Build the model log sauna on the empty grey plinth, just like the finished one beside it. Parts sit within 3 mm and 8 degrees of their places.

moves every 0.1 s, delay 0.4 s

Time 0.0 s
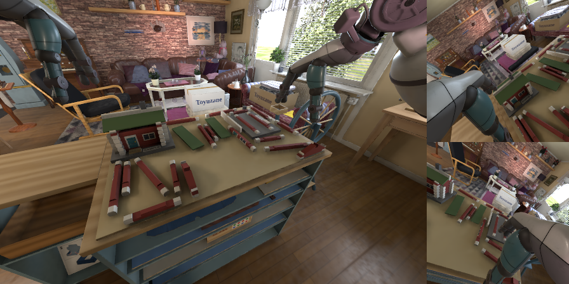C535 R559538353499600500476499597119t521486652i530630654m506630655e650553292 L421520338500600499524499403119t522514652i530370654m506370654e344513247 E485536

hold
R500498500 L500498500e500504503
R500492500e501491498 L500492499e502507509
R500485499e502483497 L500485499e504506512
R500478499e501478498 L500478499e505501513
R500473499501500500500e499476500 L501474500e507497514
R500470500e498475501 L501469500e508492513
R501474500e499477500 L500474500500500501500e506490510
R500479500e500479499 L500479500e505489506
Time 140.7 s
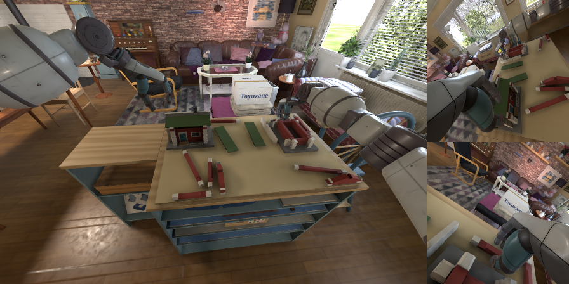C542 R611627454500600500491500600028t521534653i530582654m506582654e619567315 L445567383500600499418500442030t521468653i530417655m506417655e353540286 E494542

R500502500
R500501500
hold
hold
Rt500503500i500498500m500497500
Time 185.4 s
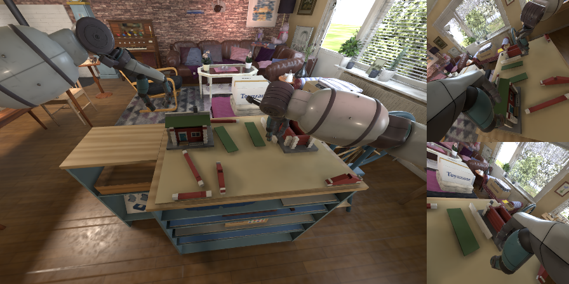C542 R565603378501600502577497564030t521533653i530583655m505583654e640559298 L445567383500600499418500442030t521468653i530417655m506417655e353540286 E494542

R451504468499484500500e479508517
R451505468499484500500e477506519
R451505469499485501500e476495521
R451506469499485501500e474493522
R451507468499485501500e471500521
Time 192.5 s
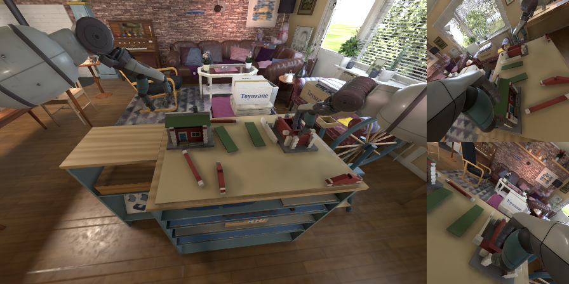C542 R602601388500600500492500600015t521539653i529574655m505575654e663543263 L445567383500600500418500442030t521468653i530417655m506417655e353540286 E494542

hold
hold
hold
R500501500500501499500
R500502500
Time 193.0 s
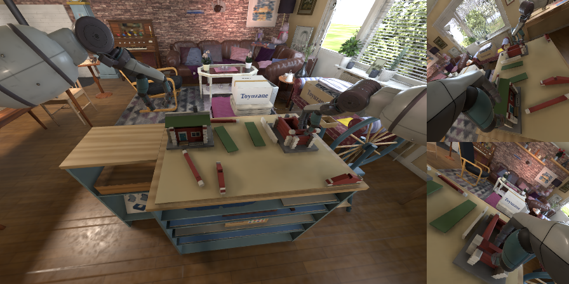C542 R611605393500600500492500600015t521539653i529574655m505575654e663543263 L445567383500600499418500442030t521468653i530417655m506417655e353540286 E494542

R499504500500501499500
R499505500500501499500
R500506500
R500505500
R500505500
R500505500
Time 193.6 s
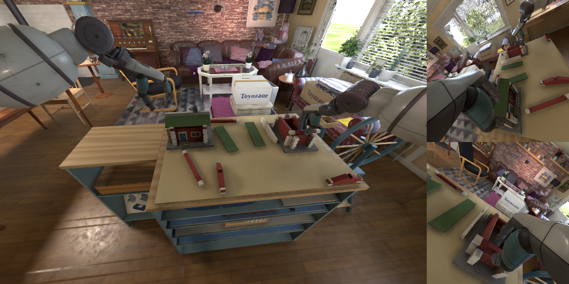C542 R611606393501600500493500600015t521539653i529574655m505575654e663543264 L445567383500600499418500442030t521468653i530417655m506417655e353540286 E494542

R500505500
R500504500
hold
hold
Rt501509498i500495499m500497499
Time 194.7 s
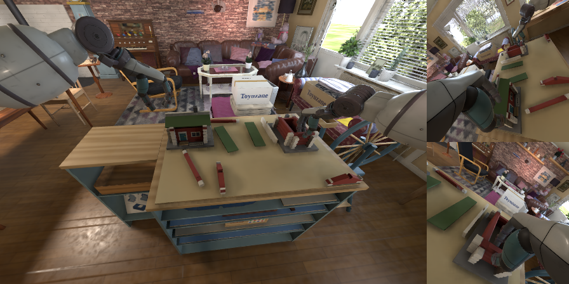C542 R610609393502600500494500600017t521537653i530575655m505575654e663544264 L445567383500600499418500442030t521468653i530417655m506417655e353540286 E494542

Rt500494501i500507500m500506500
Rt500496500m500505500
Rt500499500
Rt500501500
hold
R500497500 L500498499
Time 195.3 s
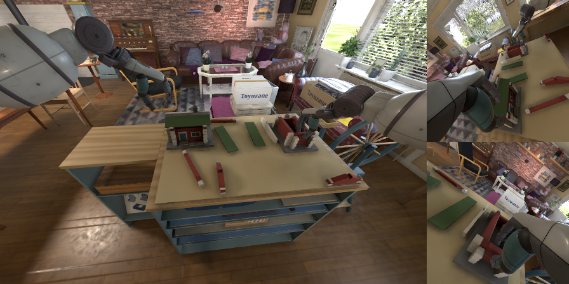C542 R610610393502600500494500600029t521532653i530582655m505582654e663544264 L445567383500600499418500442030t521468653i530417655m506417655e353540286 E494542

R499490500 L501493497500499500500
R495484504 L500488489500497500500
R487481511 L499485477500494500500
R475482520 L497486463500491500500
R465485528e482499537 L496490451500488500500e475491464
R458489533e477500543 L495497444500486500500e473492458
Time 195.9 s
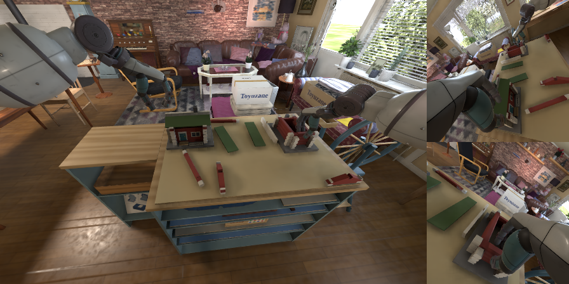C542 R610608393502600500494500600030t521533653i530583655m505584654e663543264 L445566382500600499419500442030t521468653i530417655m506417655e353540285 E494542

R455491534500501500500e474501544 L495503442500486499500e474495456
R454494533e472502543 L496510447499488499500e478499460
R454495532e471503541 L497515456499490500500
R453495531e469501540 L499517470499493500500
R451497530e467501539 L499516484499496500500
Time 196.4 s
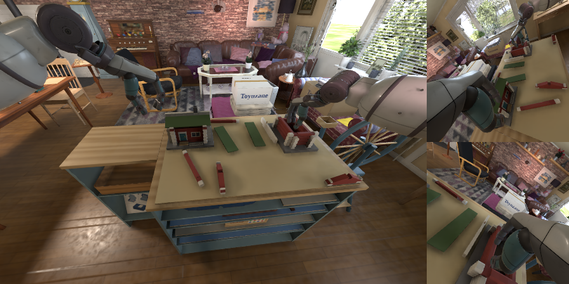C542 R597600404502600500494500600030t521533653i530583655m505584654e656543278 L444561363500600500430500429030t521468653i530417655m506417655e343536272 E494542

R450498529e465500538 L499511494
R450499527e465501534
R450498525501501500500e463501533
R449498523e461502532
R448500522e460501530
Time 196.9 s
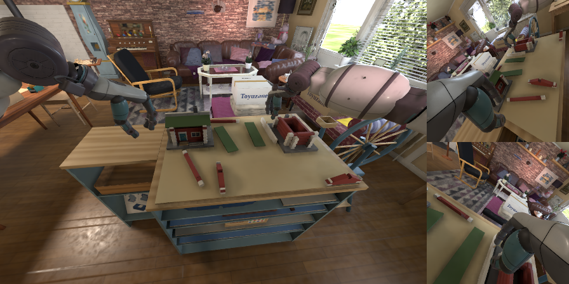C542 R573597420501600499494501600030t521533653i530583655m505584654e640544300 L442567343500600500442500418030t521468653i530417655m506417655e336537257 E494542

R447501521e459502528
R446501519e458500527
R446502517e456502525
R446502516501501500500e456501522
R446503514e455501520
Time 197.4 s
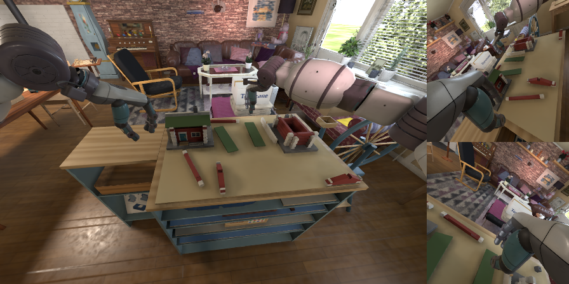C542 R547597433501600499495501600030t521533653i530583655m505584654e621545317 L442569343500600499443499418030t521468653i530417655m506417655e335537256 E494542

R445506512e454502518
R445505511e453502516
R444506509e452502514
R445508508e451504512
R444509506501500501500e451504510
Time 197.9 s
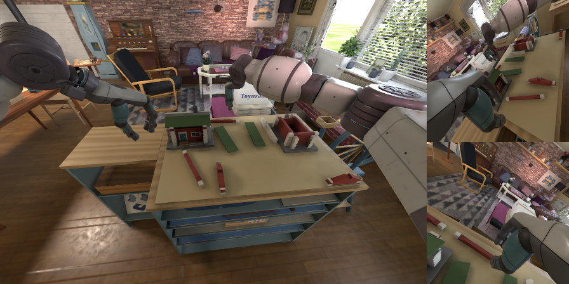C542 R520598442501600499496501600030t521533653i530583655m505584654e598545330 L442569343500600499442499418030t521468653i530417655m506417655e335537256 E494542

R445510505e451504508
R445512503501501500500e449504506
R445515502e447506503
R446517501e447508500
R449521500e449510497
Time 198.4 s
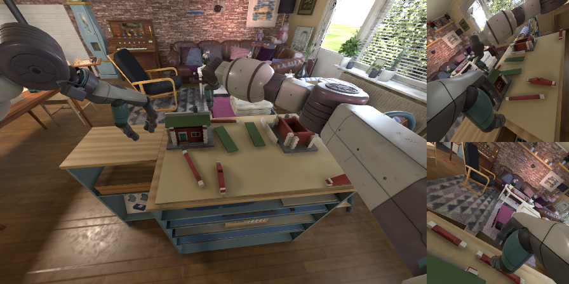C542 R488602447500600499496501600030t521533653i530583655m505584654e567547338 L442569343500600499442499418030t521468653i530417655m506417655e336537256 E494542

R457526498e455512496
R467529498e464514494
R480525499e476512495
R490520500
R497513500
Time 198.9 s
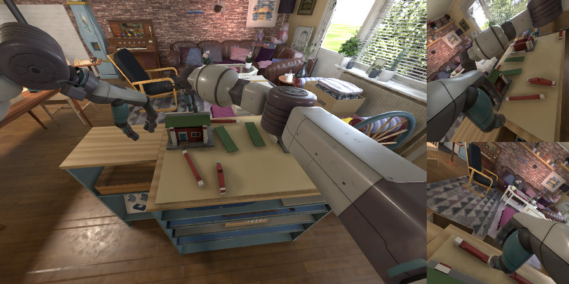C542 R464610448500600499497501600030t521533653i530583655m505584654e545550339 L442569343500600499442499418030t521468653i530417655m506417655e336537256 E494542

hold
hold
hold
R500500500
R500502500500501501500
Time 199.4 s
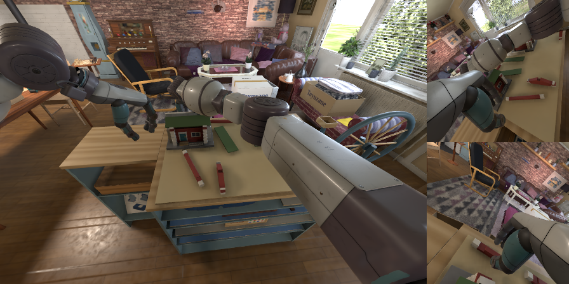C542 R454622448501600499497501600030t521533653i530583655m505584654e533556337 L442569343500600499442499418030t521468653i530417655m506417655e335537256 E494542

R501505501
R502509501500502500500
R502512501500502500500
R501513500
R501512500
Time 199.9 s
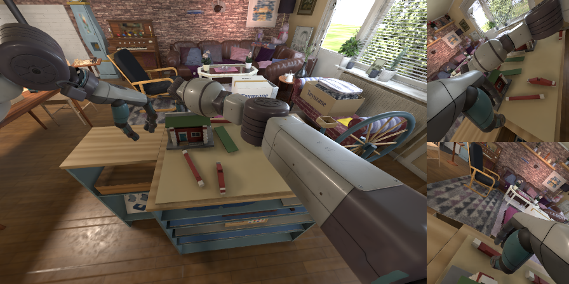C542 R454622448500600500498500600030t521533653i530583655m505584654e533556337 L442569343500600499442499418030t521468653i530417655m506417655e336537256 E494542

R500509500
R500506500
hold
R499501500
hold
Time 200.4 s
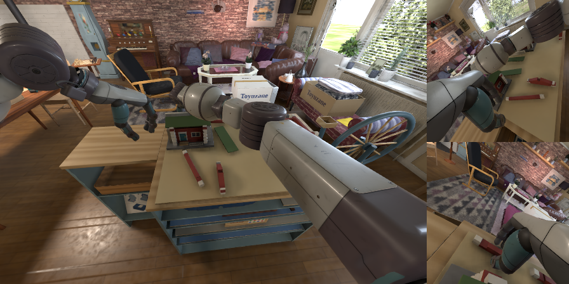C542 R454628448500600500500500600030t521533653i530583655m505584654e532559336 L442569343500600499442499418030t521468653i530417655m506417655e335537256 E494542

hold
hold
R500500501t501504500i500495500m501497500
Rt501505500i500494500m501495500
Rt500505500i500494500m500495500
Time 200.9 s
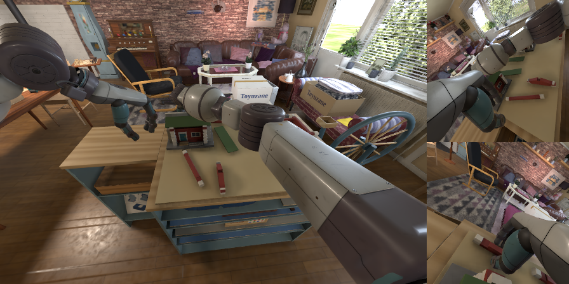C542 R454629448500600500500500600030t521533653i530583655m505584654e531560336 L442569343500600499442499418030t521468653i530417655m506417655e335537256 E494542

R500501501t500504500i500499499m500495500
R500500500t500504500m500495500
R500500500t500504500m500495500
Rt500503499i500497500m500499499
R500498500t501509497i500493499m500498498
R500493500t501515495i500489497m500496497
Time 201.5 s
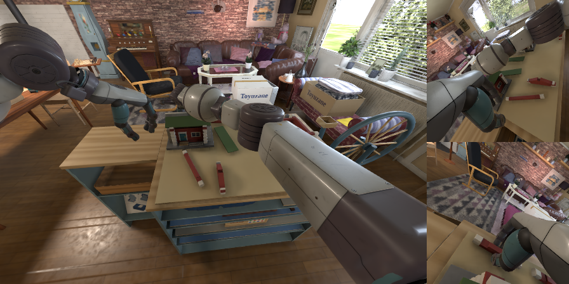C542 R454629449500600500500500600019t521539653i530579654m506577655e531559336 L442569343500600499442499418030t521468653i530417655m506417655e335537256 E494542

R502486501t501516495i500490497m500494498
R509478503i500489497
R519472506e520484506
R534472511e531483506
R545475513e537486506
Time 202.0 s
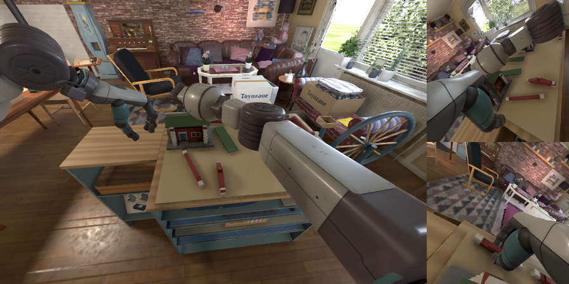C542 R454626449500600500500500600015t522541653i530577654m506576654e532558336 L442569343500600499442499418030t521468653i530417655m506417655e336537256 E494542

R553479514e542491504
R556481514500499500500e543492502
R557485512e543494501
R557487510499499500500e543493498
R557490508499499500500
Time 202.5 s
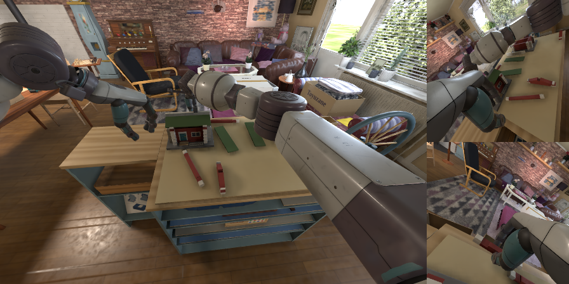C542 R472613453500600500500500600015t521541653i530576654m506576654e547551339 L442568343500600499442500418030t521468653i530417655m506417655e335537256 E494542

R558489507
R558491504500499500500
R559492502e544497492
R559493501e543496490
R559493499499499500500e541496489
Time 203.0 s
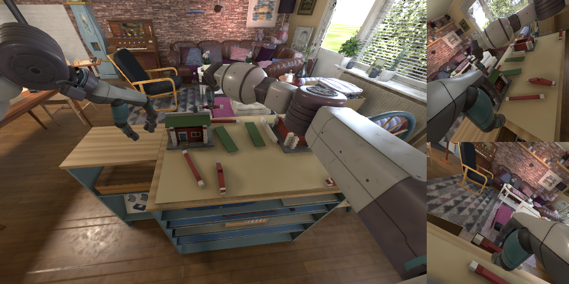C542 R498607458500600500498500600015t521541653i530576654m506576654e565549338 L442568343500600499442500418030t521468653i530417655m506417655e336537256 E494542

R559494496e542499486
R559494494500499501500e543499485
R559496492e543499483
R559497490500499500500e541498483
R558497487
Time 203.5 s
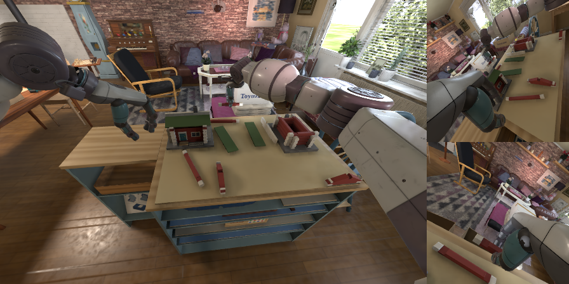C542 R532602458500600500496500600015t521541653i530576654m506576654e592548332 L442568343500600499442500418030t521468653i530417655m506417655e335537256 E494542

R557497486499499500500
R556498484
R556499482e538499475
R556500480500499500500e538498473
R556500479e537499471
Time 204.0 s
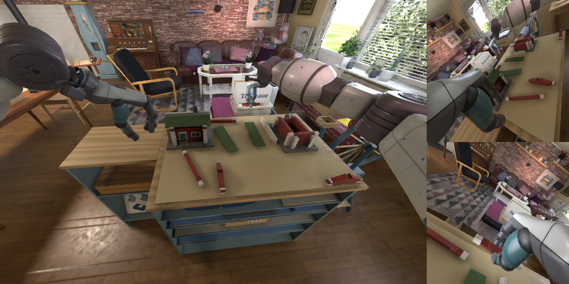C542 R559601453500600501495499600015t521541653i530576654m506576654e609547324 L442569343500600499442500418030t521468653i530417655m506417655e335537256 E494542

R554502477e535500470
R552505475499499500500e533502469
R545506477e528501472
R537508481
R524509487
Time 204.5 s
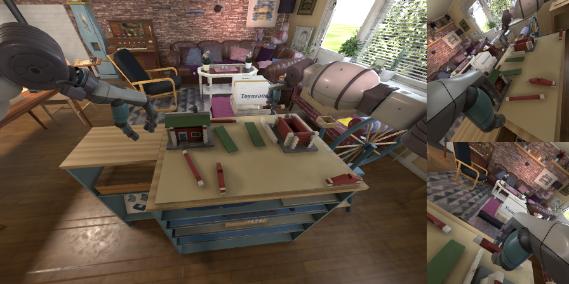C542 R587600443500600501494499600015t521541653i530576654m506576654e629547311 L442568343500600499442500418030t521468653i530417655m506417655e335537256 E494542

R515510492
R506506497
hold
hold
L500500500
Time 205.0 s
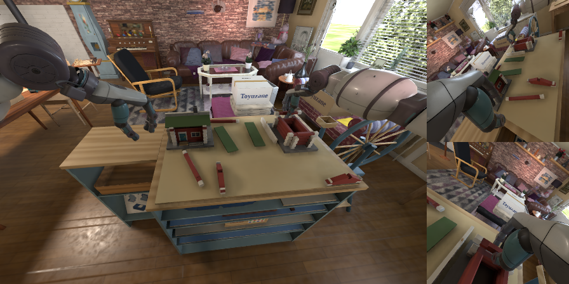C542 R606604433500600500493500600015t521541653i530576654m506576654e642548298 L442569343500600499442500418030t521468653i530417655m506417655e335537256 E494542

R500500500
R500501499501499501500
R500502499
R501504499501499501500
R500505499501499501500
R500507499
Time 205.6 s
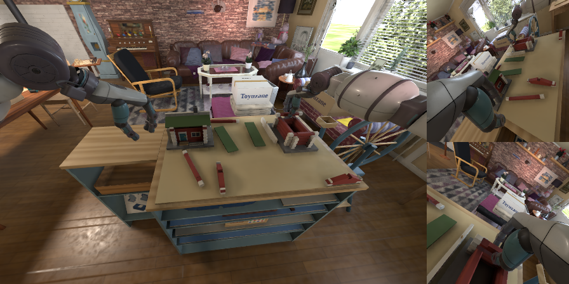C542 R607605432500600500492500600015t521541653i530576654m506576654e643549296 L442569343500600499442499418030t521468653i530417655m506417655e336537256 E494542

R500506500
R501506500
R500505500
R500504500
R500503500
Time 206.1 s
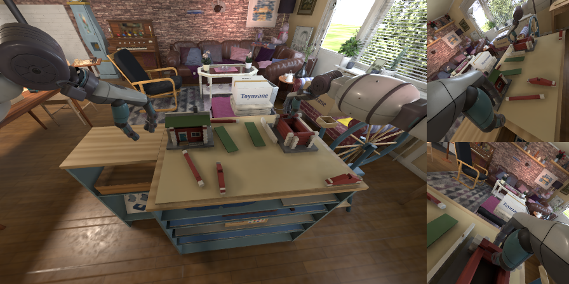C542 R607608432499600502491498600015t521541653i530576654m506576654e643550295 L442569343500600499442499418030t521468653i530417655m506417655e335537256 E494542

R500502500
hold
hold
Rt501508498i500495498m500497499
Rt500501500i500500501m500499500
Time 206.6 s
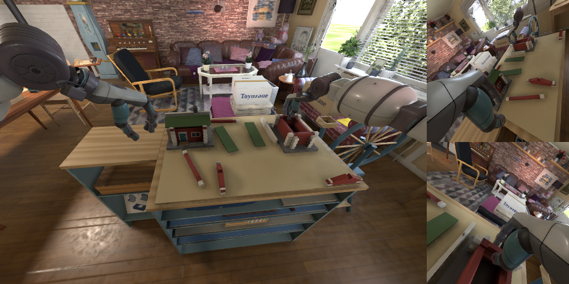C542 R607610432499600502491498600015t521541653i530576654m506576654e643551296 L442569343500600499442500418030t521468653i530417655m506417655e336537256 E494542

Rt500499500i500501500m500501500
Rm500501500
Rt500499500i500501500m500501500
Ri500501500m500501500
Rt500495500i500505500m500505500
Rt500493500i500505500m500506500
Rt500495500
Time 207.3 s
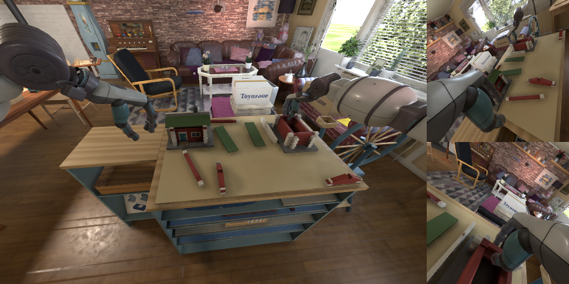C542 R607610432499600502491498600018t521539653i530578655m505577655e643551295 L442569343500600499442499418030t521468653i530417655m506417655e336537256 E494542

Rt500498500
hold
hold
R500496500
R500490500
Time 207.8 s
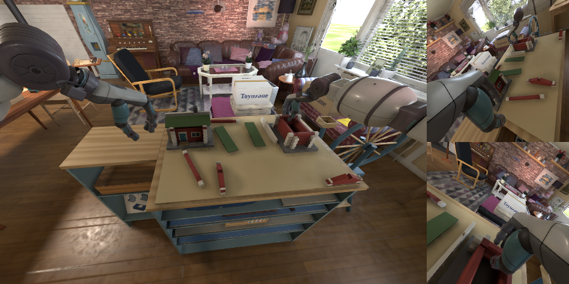C542 R607610432499600502491498600030t521532653i530583655m505584655e643551295 L442569343500600499442499418030t521468653i530417655m506417655e336537256 E494542

R493483501
R482480503
R467481506500501500500e490491513
R454487509e484493519
R444493511500501499500e478497524
R441498511499502499500e474500526
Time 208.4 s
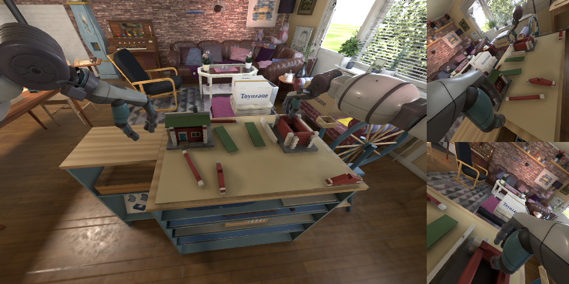C542 R605606432498600502491498600030t521532653i530583655m505584655e643550296 L442569343500600499442499418030t521468653i530417655m506417655e335537256 E494542

R441500511e472500526
R442502510500502500500e471501525
R442504510e469502525
R442506510500502500500e467503525
R442508510e464504526
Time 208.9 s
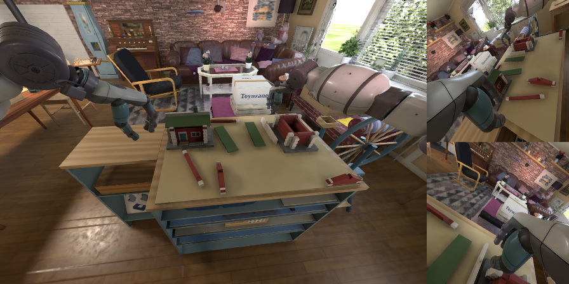C542 R580600437499600501494499600030t521532653i530583655m505584655e635548305 L442568343500600499442499418030t521468653i530417655m506417655e336537256 E494542

R442509510500501499500e462504525
R443510511500501499500e460504523
R443513510500502500500e458506522
R444517510500502500500e457507520
R446521509e456508519
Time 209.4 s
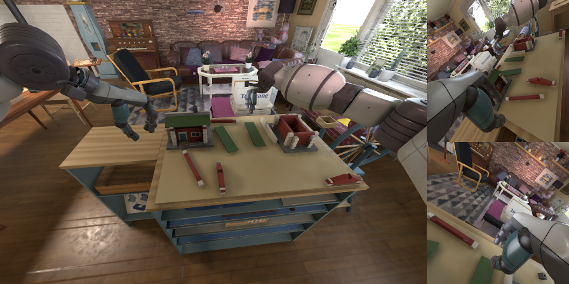C542 R550603443499600501496499600030t521532653i530583655m505584655e618549319 L442569343500600499442499418030t521468653i530417655m506417655e336537256 E494542

R452524508500501500500
R462525507
R476524504
R488519502
R496512500
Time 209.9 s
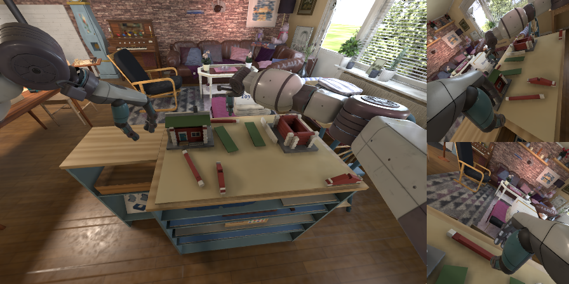C542 R520613448500600499499501600030t521532653i530583655m505584655e592553331 L442569343500600499442499418030t521468653i530417655m506417655e336537256 E494542

R499506500
R500501500
hold
hold
R500503500
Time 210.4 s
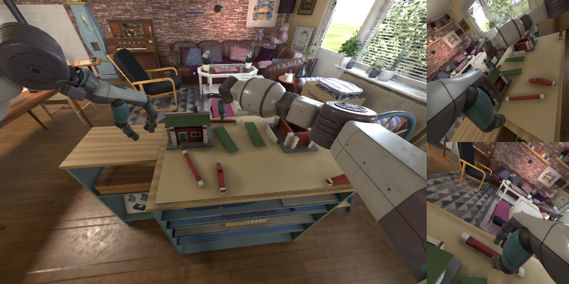C542 R513621450500600500500500600030t521532653i530583655m505584655e585557333 L442568343500600499442499418030t521468653i530417655m506417655e335537256 E494542

R500507500500501499500
R500511500
R500513500
R501513500
R501511500
R500507500
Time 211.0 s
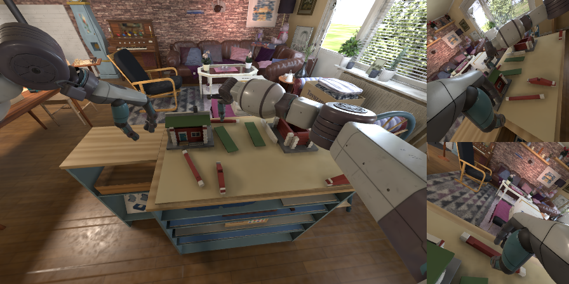C542 R513623450500600500500500600030t521532653i530583655m505584655e585558333 L442569343500600499442499418030t521468653i530417655m506417655e335537256 E494542

R500504500e500499500
Re500497500
R500501500
hold
hold
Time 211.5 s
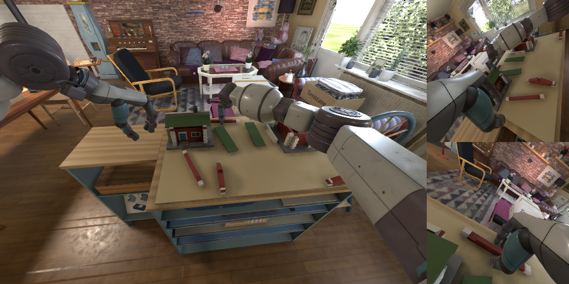C542 R513628450500600500500500600030t521532653i530583655m505584655e584561333 L442568343500600499442499418030t521468653i530417655m506417655e335537256 E494542

R500500501t500502500i500497500m500498500
Rt500505500i500494500m500494500
R500500501t500505500
R500500501t500505500i500493500m500494500
Rt500504500i500493500m500494500
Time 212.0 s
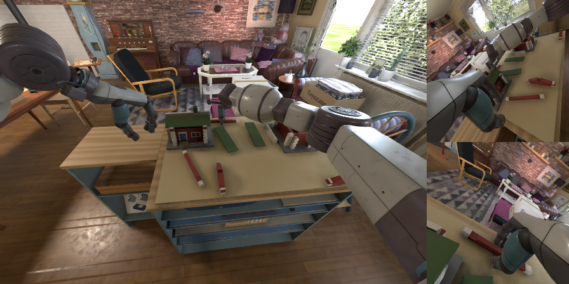C542 R513629450500600500500500600030t521532653i530583655m505584655e584561333 L442569343500600499442499418030t521468653i530417655m506417655e335537257 E494542

Rt500504500i500493499m500494500
Rt500503499i499496498m500499499
R500499500t501510497i499494497m501498498
R500494500t502517495i499490497m501496498
R501487500t502518495i500488497m500495498
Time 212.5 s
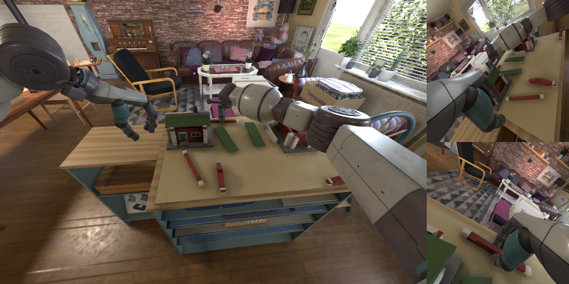C542 R513629450500600500501500600017t521538654i530575656m505575655e584561333 L442569343500600499442499418030t521468653i530417655m506417655e335537256 E494542

R505477498500502500500i500488496m500494498
R513470496500505500500t502517495
R526467492500510500500e523483496
R538468488500515500500t502518495e530482493
R546472485500518500500e534484490
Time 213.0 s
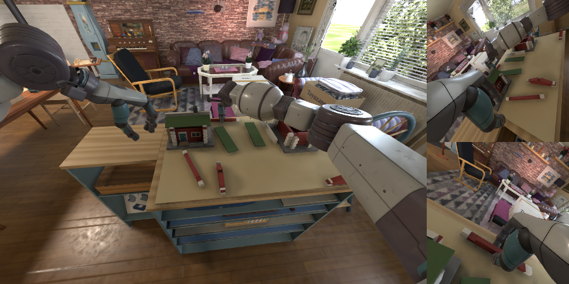C542 R513625450500600500501500600015t521539653i530574655m506575655e584560333 L442569343500600499442499418030t521468653i530417655m506417655e336537256 E494542

R550477484499519500500e533487488
R552482483499520500500e532490487
R553485483499521500500e531490486
R553487482499522500500
R554488483499522499500
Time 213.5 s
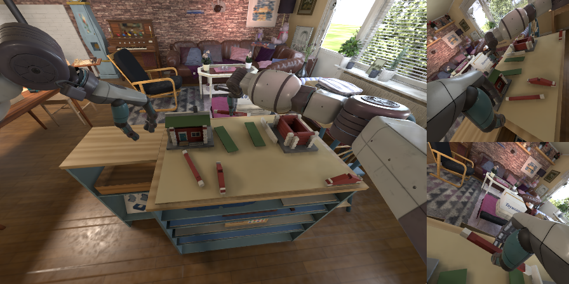C542 R532608444500600501527499596015t521539653i530574655m506575655e600551329 L442569343500600499442500418030t521468653i530417655m506417655e335537256 E494542

R554489483499521499500
R554492482499521499500e524495485
R554493482499522500500e523494485
R555494483499522500500e521495486
R555495483499522500500e519497487
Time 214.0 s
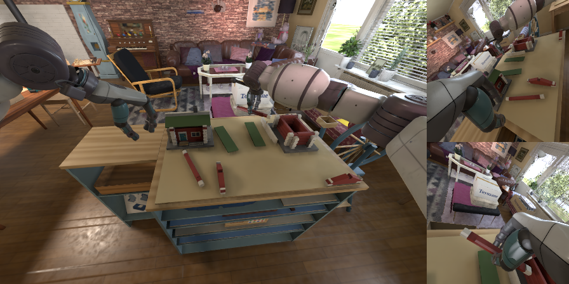C542 R557602436500600501557499582015t521539653i530574655m506575655e612548322 L442568343500600499442500418030t521468653i530417655m506417655e335537256 E494542

R555496482499522499500e519499485
R555497482499522499500e518499485
R555500482499522499500e517500485
R555502483499522500500e515501487
R552504483499521500500e514500487
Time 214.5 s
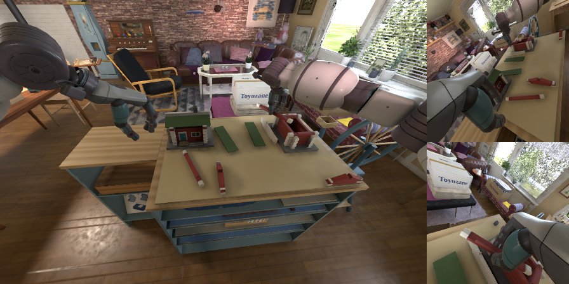C542 R587598425500600501586500552015t521539653i530574655m506575655e626546313 L442568343500600499442500418030t521468653i530417655m506417655e335537256 E494542

R546506485499518499500e511501490
R537508488500515499500e508502493
R524510492500510499500
R514509496500505500500
R505507498499502500500
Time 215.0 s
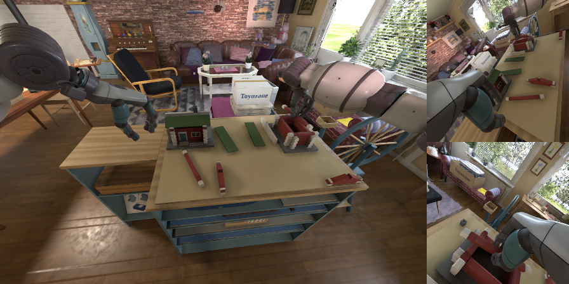C542 R614599416500600500598500518015t521539653i530574655m506575655e634546306 L442569343500600499442500418030t521468653i530417655m506417655e335537256 E494542

R502503499
R500500500500500499500
hold
hold
R499501500
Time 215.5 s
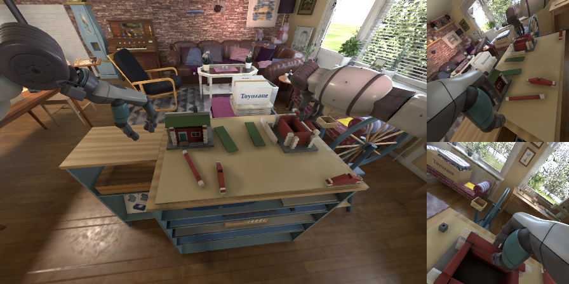C542 R621603414500600500600500508015t521539653i530574655m506575655e636547304 L442568343500600499442499418030t521468653i530417655m506417655e335537256 E494542

R499502500499501500500
R499504500
R500505501
R500506501
R500505500
R500505500
